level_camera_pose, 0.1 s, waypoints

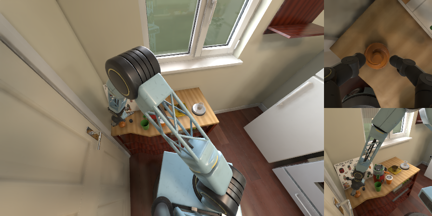R -367 828 475, -27 94 22, 59 -2 81, 43, tips 0 -35 176, 30 125 157, 0 32 178, -30 125 157. Camera 919, 0 80 59, 100 0 0
R408707369473594522559498581043t500500500i500500500m500500500r500500500

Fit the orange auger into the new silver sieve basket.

R408712369473594522559498581035t500505500m500496500
